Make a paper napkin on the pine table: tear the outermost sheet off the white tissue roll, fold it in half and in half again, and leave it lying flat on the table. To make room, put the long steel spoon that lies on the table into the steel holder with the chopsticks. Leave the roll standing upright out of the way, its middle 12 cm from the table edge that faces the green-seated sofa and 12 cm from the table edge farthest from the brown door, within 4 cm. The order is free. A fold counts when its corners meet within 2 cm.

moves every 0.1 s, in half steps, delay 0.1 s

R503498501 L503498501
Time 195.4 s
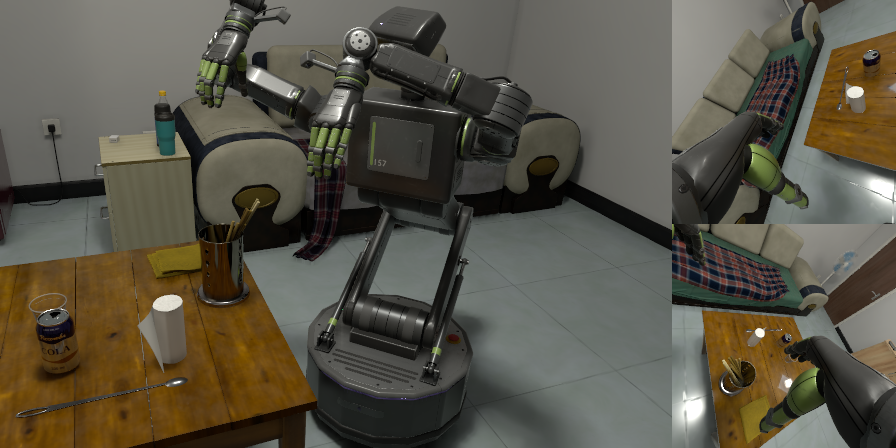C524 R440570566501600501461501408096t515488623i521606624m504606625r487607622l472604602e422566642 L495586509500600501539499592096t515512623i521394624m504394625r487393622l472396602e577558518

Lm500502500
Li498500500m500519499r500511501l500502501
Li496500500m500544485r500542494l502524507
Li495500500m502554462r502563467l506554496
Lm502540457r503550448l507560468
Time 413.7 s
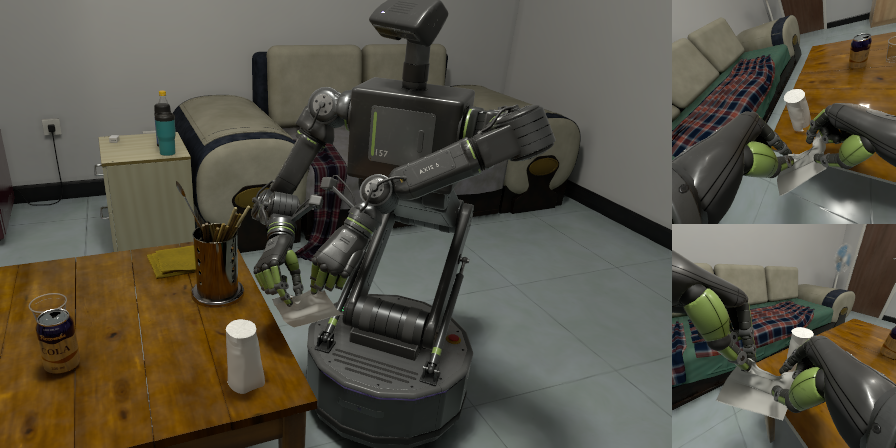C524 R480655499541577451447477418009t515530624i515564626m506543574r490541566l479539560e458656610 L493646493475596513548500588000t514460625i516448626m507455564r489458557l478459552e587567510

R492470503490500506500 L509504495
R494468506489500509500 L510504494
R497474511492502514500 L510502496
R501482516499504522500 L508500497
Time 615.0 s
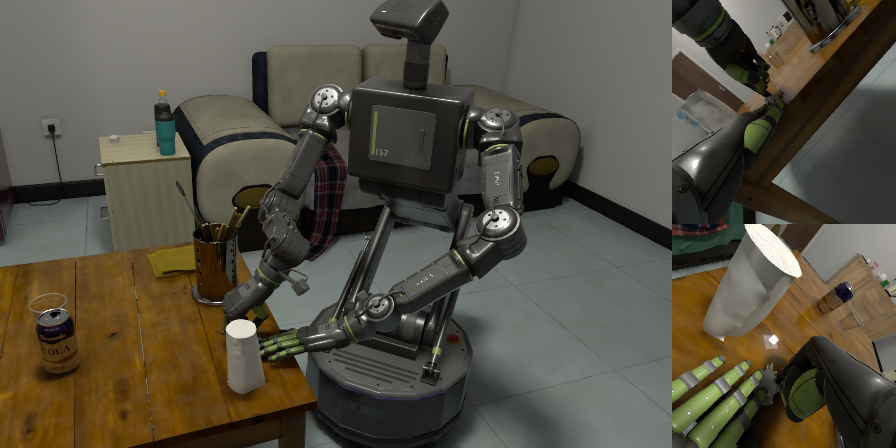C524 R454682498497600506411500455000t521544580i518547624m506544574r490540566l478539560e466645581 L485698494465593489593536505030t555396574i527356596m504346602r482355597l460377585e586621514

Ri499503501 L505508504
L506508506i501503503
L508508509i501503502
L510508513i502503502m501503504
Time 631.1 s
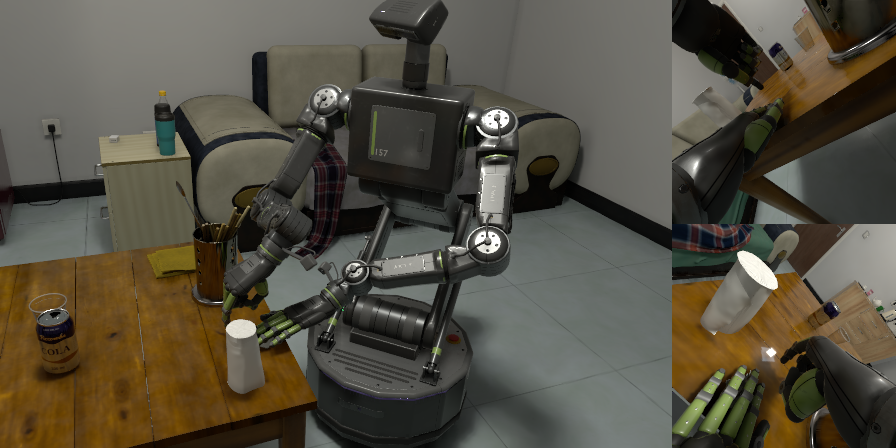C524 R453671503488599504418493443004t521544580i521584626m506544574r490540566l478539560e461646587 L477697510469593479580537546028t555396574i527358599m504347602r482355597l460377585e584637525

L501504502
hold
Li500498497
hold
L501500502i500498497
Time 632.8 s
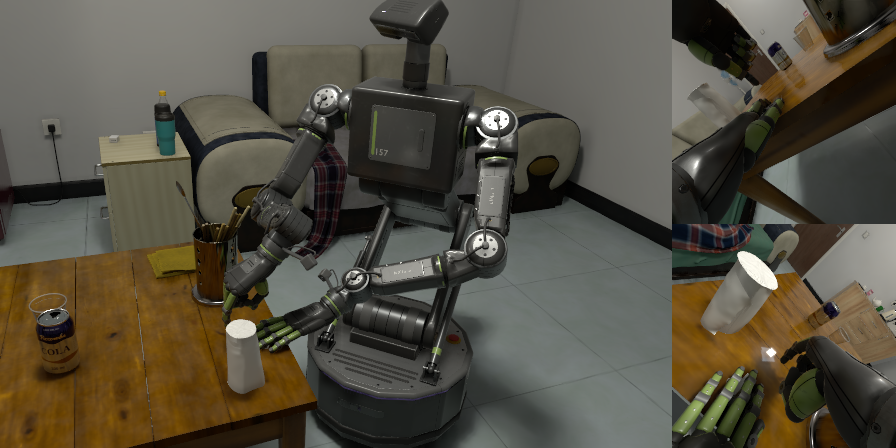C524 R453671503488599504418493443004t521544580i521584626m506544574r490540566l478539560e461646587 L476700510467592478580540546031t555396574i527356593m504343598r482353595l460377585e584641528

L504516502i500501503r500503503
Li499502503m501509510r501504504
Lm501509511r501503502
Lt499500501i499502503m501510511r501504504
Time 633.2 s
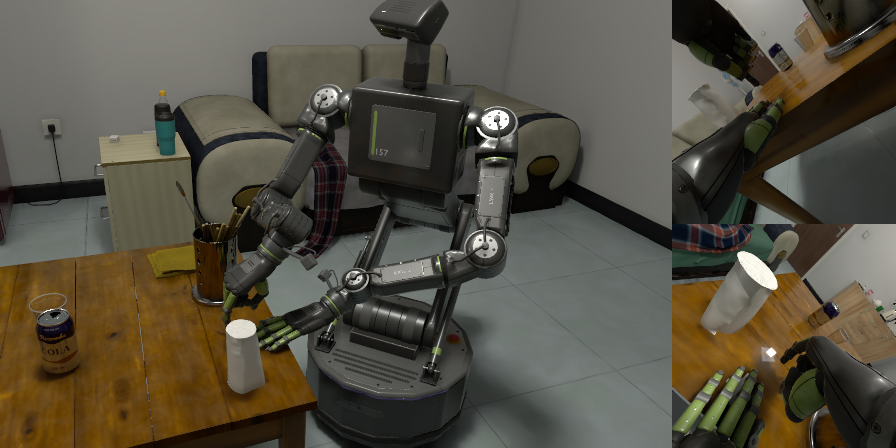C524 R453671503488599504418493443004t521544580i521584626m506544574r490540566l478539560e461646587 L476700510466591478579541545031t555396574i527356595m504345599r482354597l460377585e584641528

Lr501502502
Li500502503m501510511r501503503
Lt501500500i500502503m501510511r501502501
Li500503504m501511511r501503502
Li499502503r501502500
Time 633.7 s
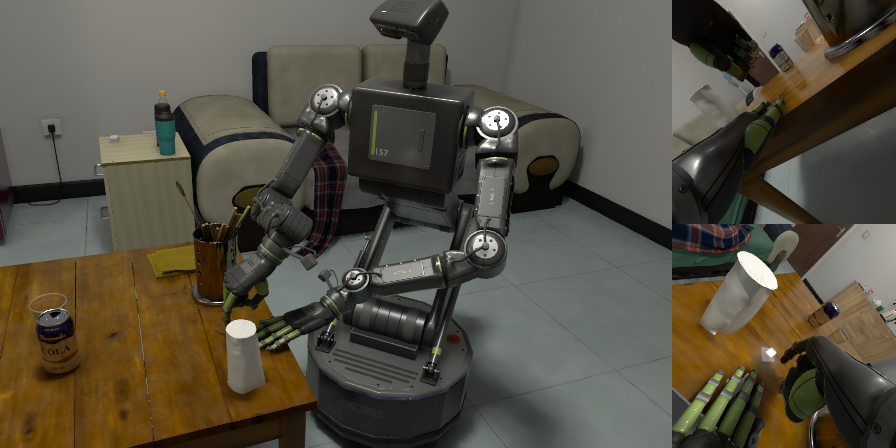C524 R453671503488599504418493443004t521544580i521584626m506544574r490540566l478539560e461646587 L476700510466591477579541545030t555396575i527356596m504345601r482355598l460377585e584641528

Lt501500500m501511511r500500498
L507516503r500499497
L507510503t499500500m501512512r500501499
L506500501i500503504m501513513r500501501
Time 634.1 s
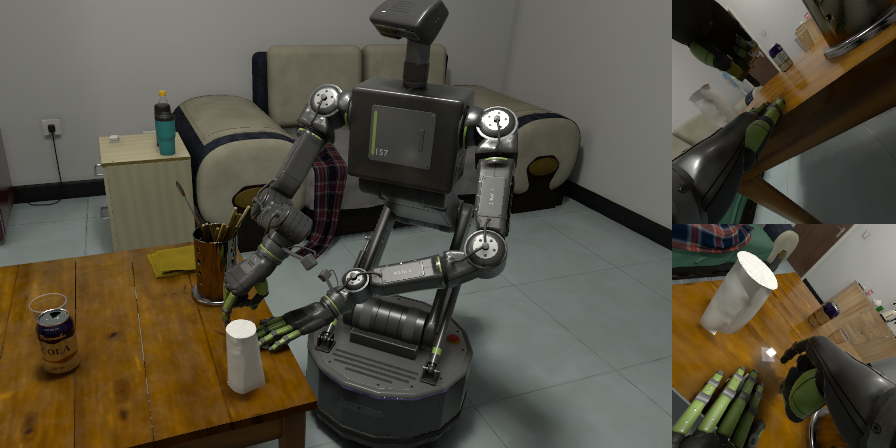C524 R453671503488599504418493443004t521544580i521584626m506544574r490540566l478539560e461646587 L476700510466591478579541545031t556396574i526355596m504345600r482355595l460377585e584641528

L506490501t500500499r500502503
L506482501t501500500i500504504m501512512r500501503
L506478501i500501500
L511478507i500498497m500507506r500499500
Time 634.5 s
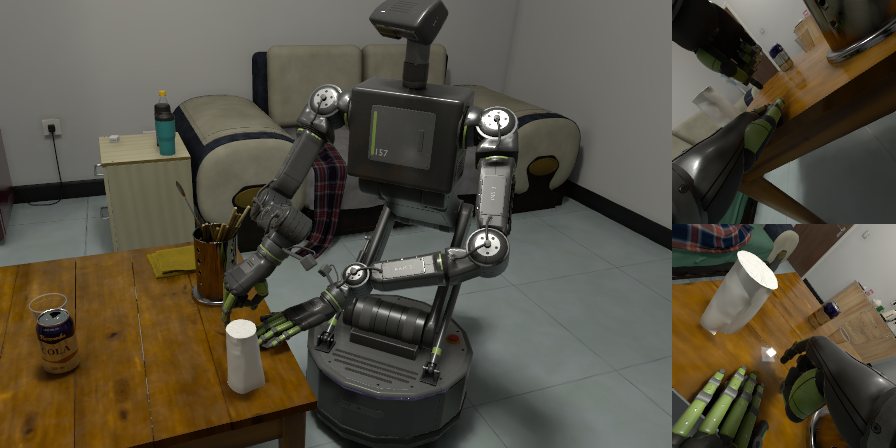C524 R453671503488599504418493443004t521544580i521584626m506544574r490540566l478539560e461646587 L477697510468592479580539546025t556396574i526360601m505352608r482356598l460377585e585639526

L519478512m500502502r500499499
L530482519m500497497
L541488524m499492492
L546492525m499491491e543500497
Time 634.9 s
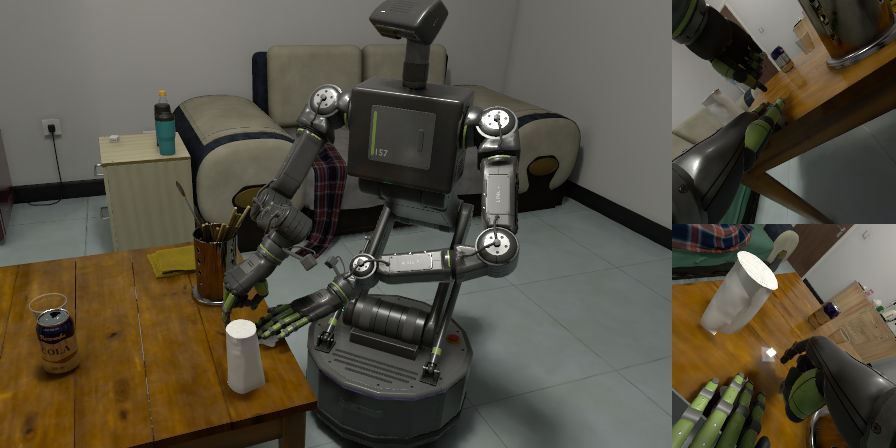C524 R453671503488599504418493443004t521544580i521584626m506544574r490540566l478539560e461646587 L482693513469593479581537546025t556396574i526357597m505355610r482355598l460377585e589637524

L544494525e538498497
L533496519
L520498513
L510498508
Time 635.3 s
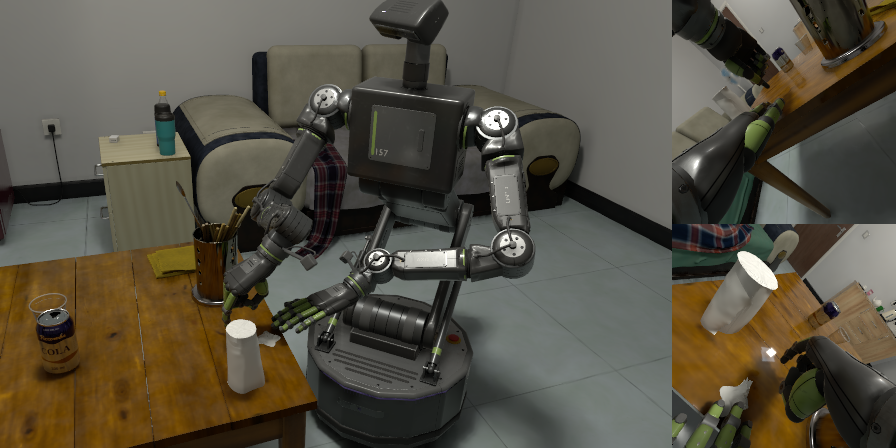C524 R453671503488599504418493443004t521544580i521584626m506544574r490540566l478539560e461646587 L490692518469593479580537546029t556396574i526357597m504347602r482355598l460377585e598638524

hold
hold
L500496493501508502500
L497494488503516501500
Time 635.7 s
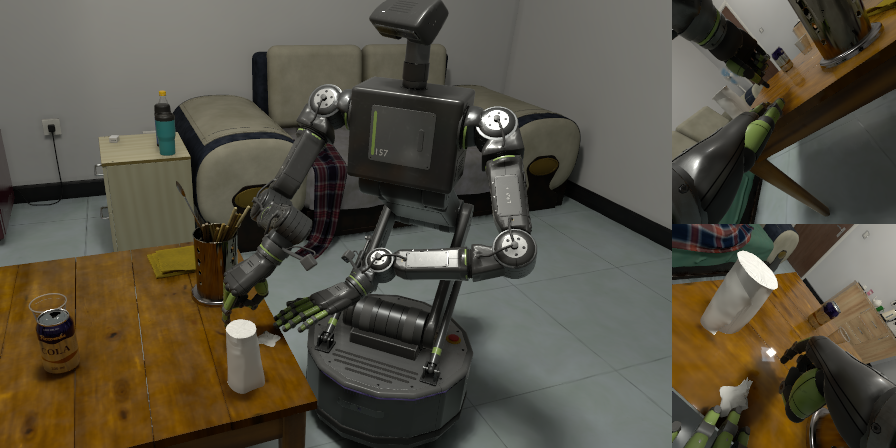C524 R453671503488599504418493443004t521544580i521584626m506544574r490540566l478539560e461646587 L491692518469593480581537546029t556396574i526357597m504347602r482355598l460377585e599638524

L495494480506526499500
L492492476506532499500
L493490474506534499500
L494490475508534497500
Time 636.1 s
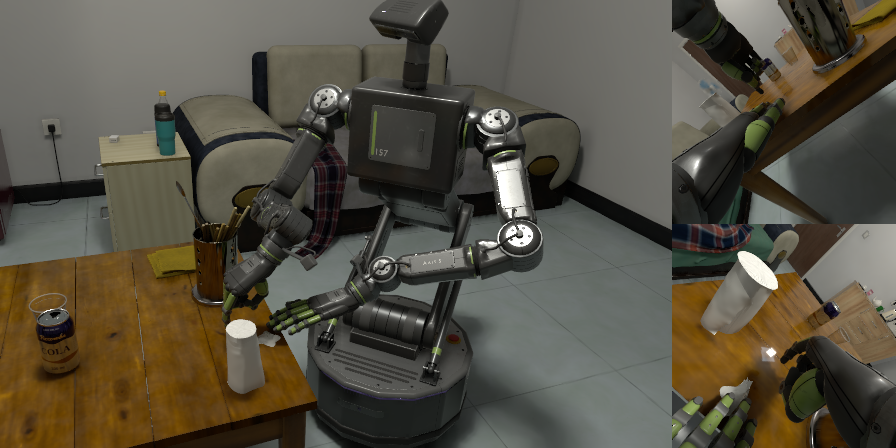C524 R453671503488599504418493443004t521544580i521584626m506544574r490540566l478539560e461646587 L489691514466594490589535530029t556396574i526357597m504347602r482355598l460377585e599630519

L496496479506528499500
L497502483504520500500
L499510494
L501516497
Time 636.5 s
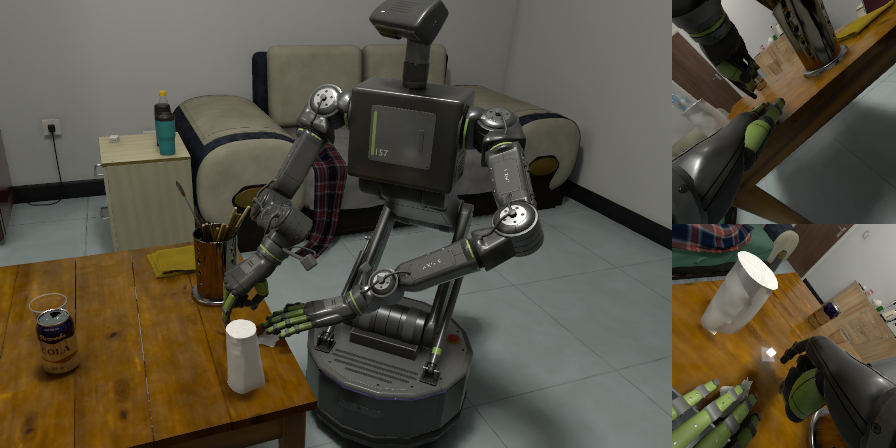C524 R453671503488599504418493443004t521544580i521584626m506544574r490540566l478539560e461646587 L488691510466594500593533514029t556396574i526357597m504347602r482355597l460377585e593617512

L502522503
L501518502
L499514503
L500510500
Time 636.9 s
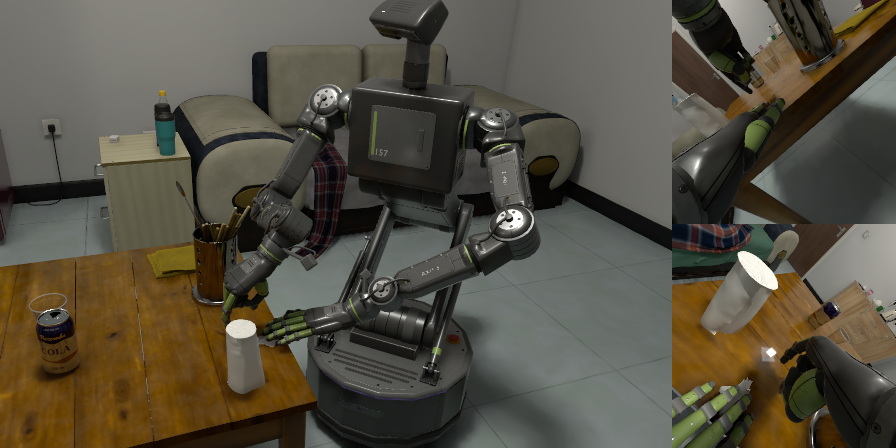C524 R453671503488599504418493443004t521544580i521584626m506544574r490540566l478539560e461646587 L488696510466594501593533514029t556396574i526357597m504347602r482355597l460377585e592620513

L500506500
hold
hold
hold
L501502502
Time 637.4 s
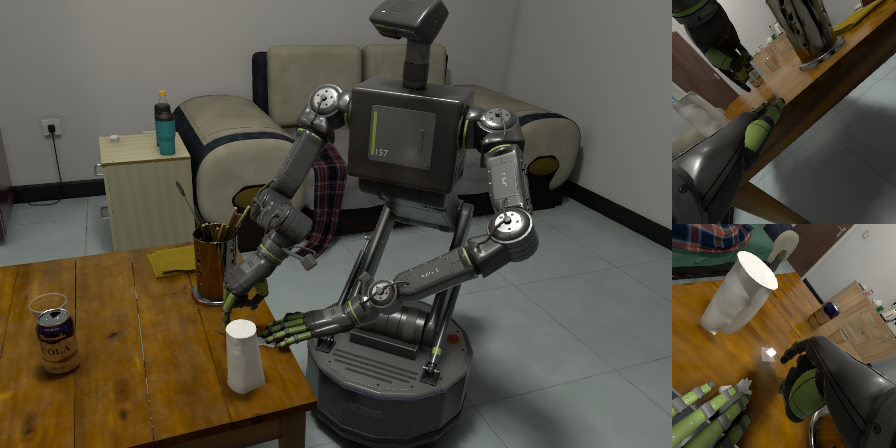C524 R453671503488599504418493443004t521544580i521584626m506544574r490540566l478539560e461646587 L488697510466594501593533514029t556396574i526357597m504346602r482355597l460377585e592621514

L501504502
L501506502
L500508500
hold
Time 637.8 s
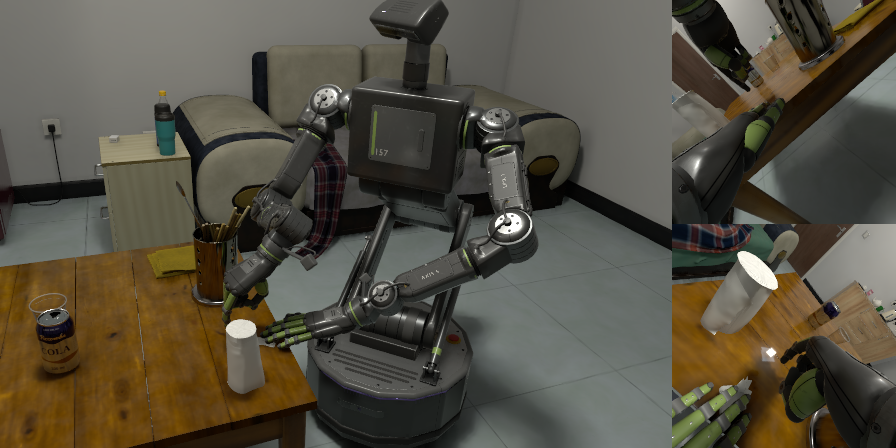C524 R453671503488599504418493443004t521544580i521584626m506544574r490540566l478539560e461646587 L488698510466594500593534514030t556396574i526357597m504345600r482354595l460377585e592622514

Lm500503503r500502503
L497506499
L494506499m500504504r499503504
L491508496i501500500r499504505
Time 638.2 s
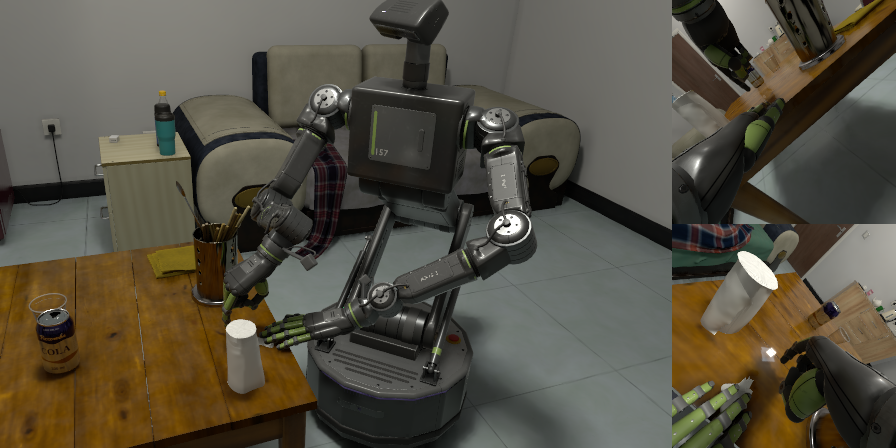C524 R453671503488599504418493443004t521544580i521584626m506544574r490540566l478539560e461646587 L487698509465594500593535514030t556396574i526357597m505345599r483353595l460377585e592623515

L485508495m500504505
L485508495r499505505
L485508495m500505506
L485508495r500506506
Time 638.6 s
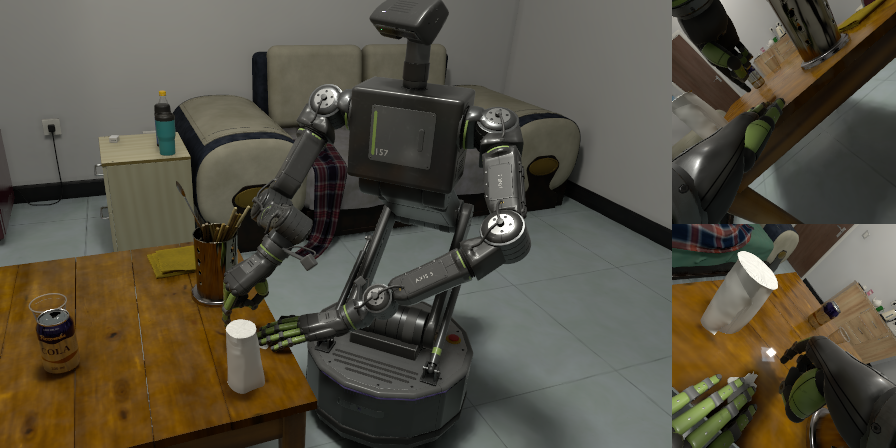C524 R453671503488599504418493443004t521544580i521584626m506544574r490540566l478539560e461646587 L484698508464593500592536513030t556396574i527357597m505345600r482353595l460377585e589623515

L485508495m499505507
L488508496i499500500m499506507r500506507
L490508499r499506507
L496510500503500493500
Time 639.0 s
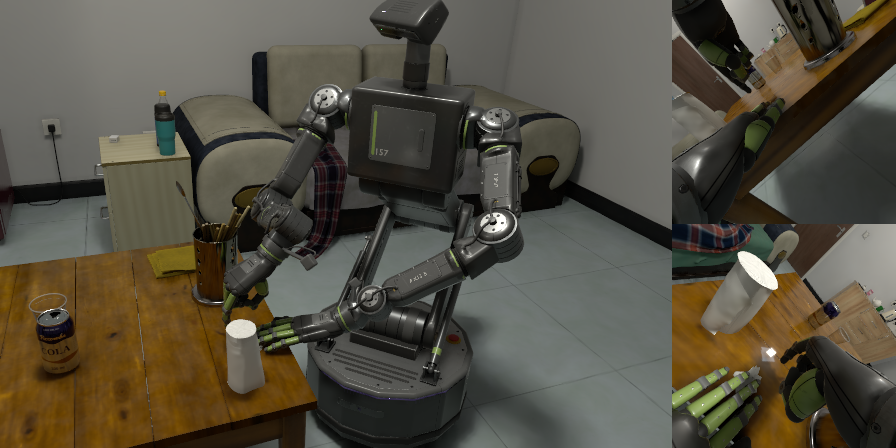C524 R453671503488599504418493443004t521544580i521584626m506544574r490540566l478539560e461646587 L481698506463593499592536513030t556396574i527357597m505346601r483354596l460377585e585623516

Lm499506506
L502512503m499506505
Lm499506505
Lm499506504
hold
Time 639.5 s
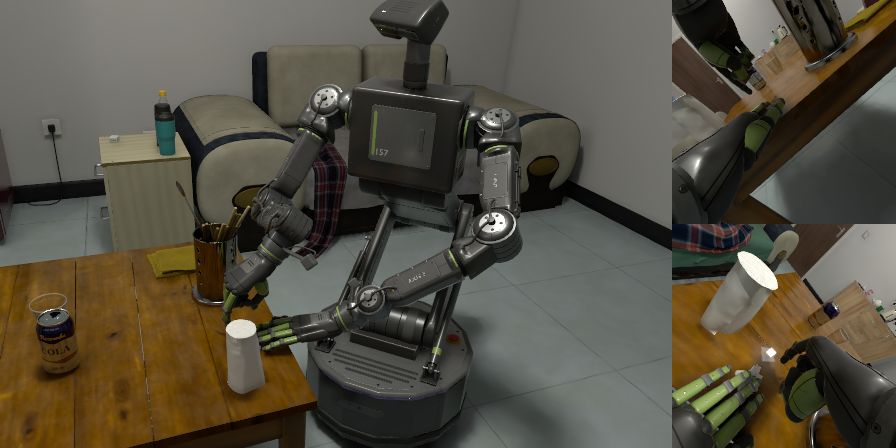C524 R453671503488599504418493443004t521544580i521584626m506544574r490540566l478539560e461646587 L480698506463593500592537513029t556396574i526357597m505347603r483356598l460377585e584623516

Lm499504502
hold
Lm499505505
Lm499506506
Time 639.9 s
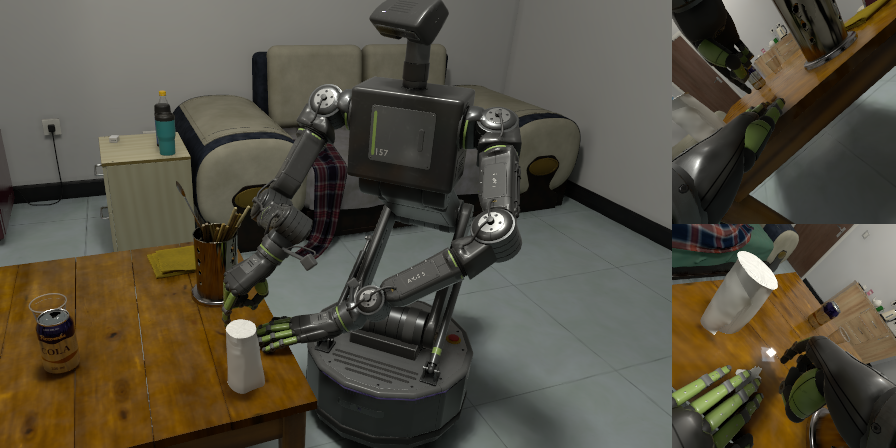C524 R453671503488599504418493443004t521544580i521584626m506544574r490540566l478539560e461646587 L480698506463593500592536513029t556396574i526357597m504347600r482354596l460377585e584623516

hold
Lm499506507r499506507
L504508502m499507507
L504502502m500507508r499507507
L502494503m500506507
L504484502m500504506
L504476502
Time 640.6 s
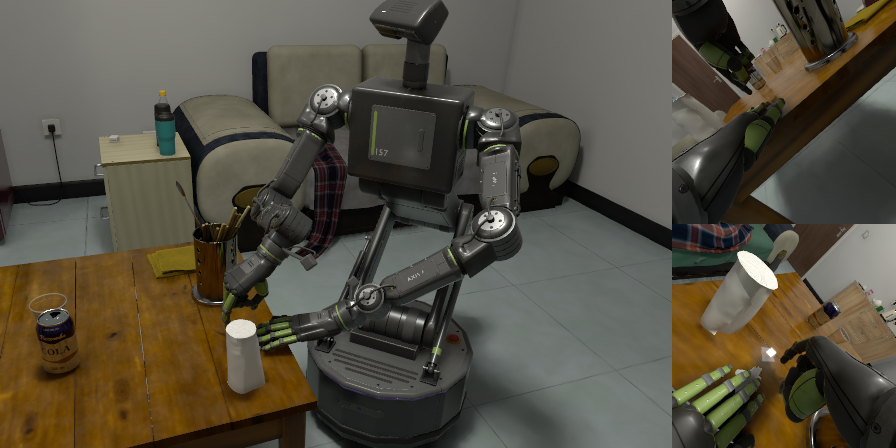C524 R453671503488599504418493443004t521544580i521584626m506544574r490540566l478539560e461646587 L480697506464593500593535513028t556396574i526357597m504349604r482357599l460377585e584621515

L502470503m500501502r500502502
L501470502m500497496r501497497
L501480502m500496495r501495495
L504488502
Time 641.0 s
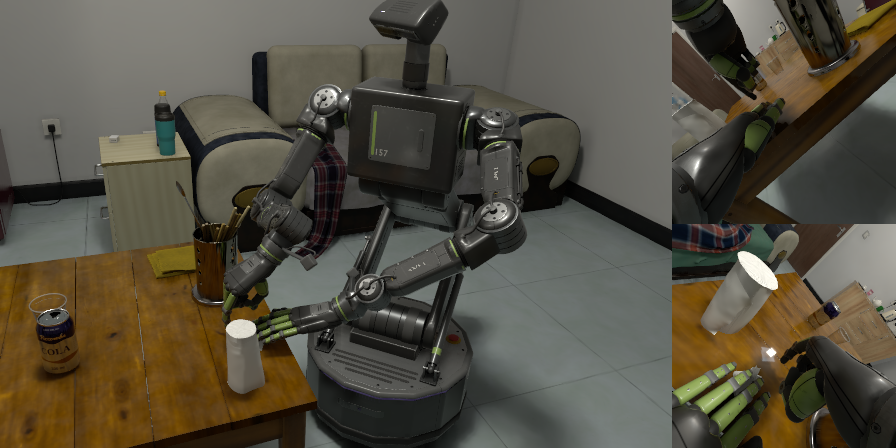C524 R453671503488599504418493443004t521544580i521584626m506544574r490540566l478539560e461646587 L481692506466594501593533514027t556396574i526357597m504351607r482360602l460377585e584616512

L513492502m500498498
L520494502r500499499
L523496502
L520496502
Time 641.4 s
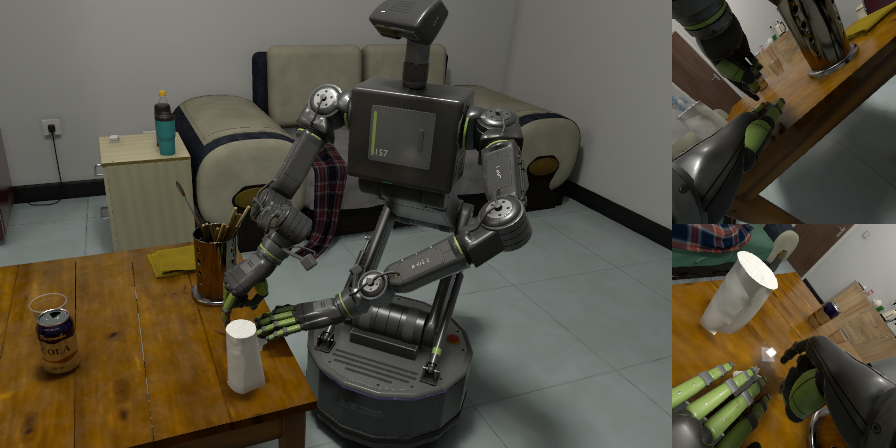C524 R453671503488599504418493443004t521544580i521584626m506544574r490540566l478539560e461646587 L483690507466594501593533514029t556396574i526357597m504347602r482356598l460377585e587614512

L511496503
hold
hold
hold
hold
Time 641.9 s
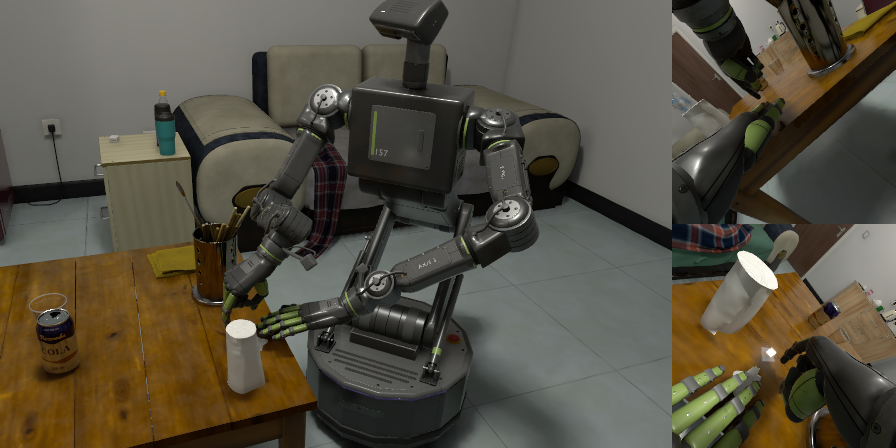C524 R453671503488599504418493443004t521544580i521584626m506544574r490540566l478539560e461646587 L486690507466594501593533514029t556396574i526357597m504347602r482355598l460377585e590614511

R504502502497496502500 L501500494496500500500
R507508507493490507500 L500502486493500500500
R513514513489484512500 L501504476488500500500
R517518513485480514500 L503504470486500500500
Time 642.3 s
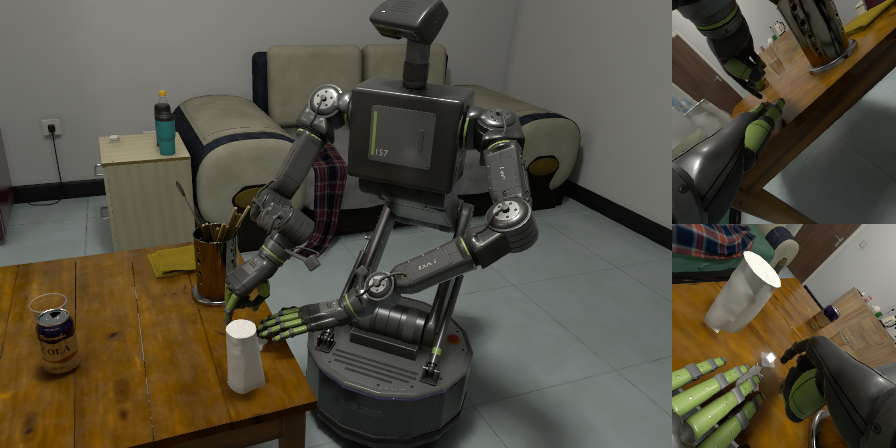C524 R454673504485599500422488439004t521544580i521584626m506544574r490540566l478539560e460647589 L486691504466594497593534513029t556396574i526357597m504347602r482355598l460377585e590615511

R518522514486478516500 L504508472486500500500
R517522516486478516500 L501508476487500498500
R517520516485478514500 L502512487
R515516512487482513500 L501516494497500499500
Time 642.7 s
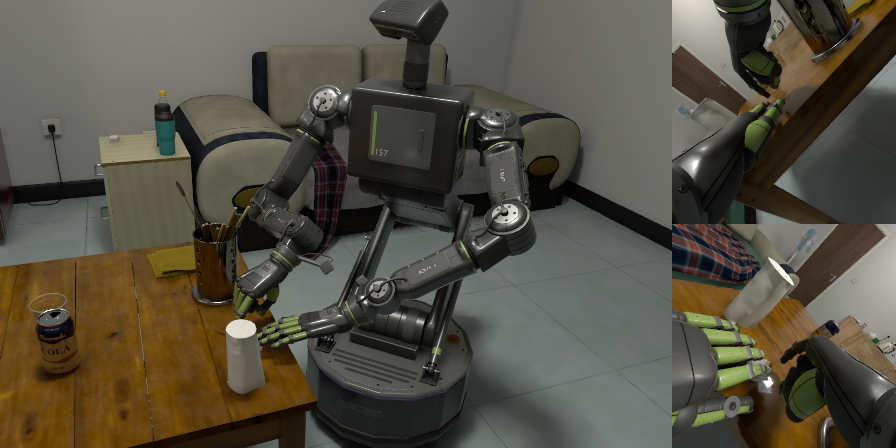C524 R458678506474596486435472429004t521544580i521584626m506544574r490540566l478539560e458651599 L486693498467594488594534509029t556396574i526357597m504347602r482355598l460377585e589617512

R510510508493488507500 L502518499498500501500
R505504504497494502500 L502516499
L501514502
L501508502
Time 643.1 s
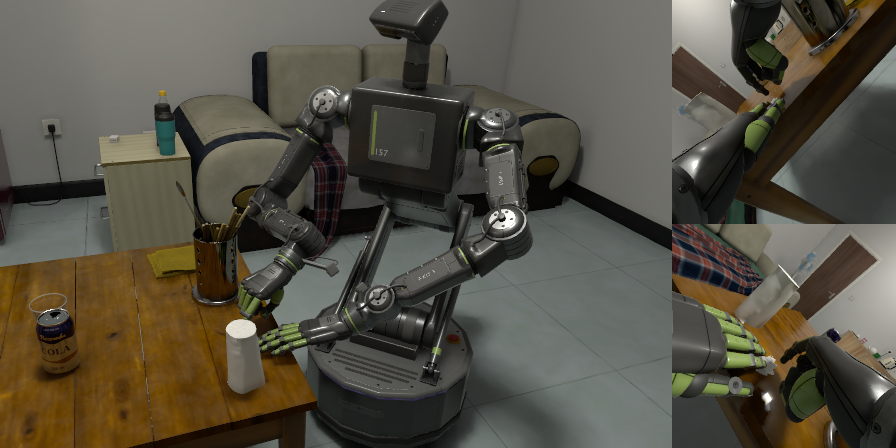C524 R459680507471594479443466426004t521544580i521584626m506544574r490540566l478539560e456653605 L486697498467594488594534509029t556396574i526357597m504347602r482355598l460377585e589620514

L500504500
hold
L501500502
Li501501502m501501501
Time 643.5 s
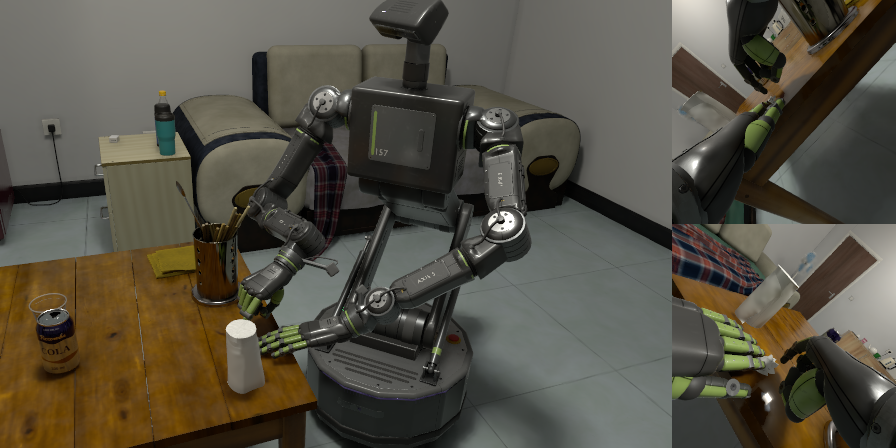C524 R459680507471594479442466426004t521544580i521584626m506544574r490540566l478539560e456653605 L486698498466593487593535509030t556396574i526356596m504346601r482355598l460377585e589622514

hold
Li501502502
L501502502
hold
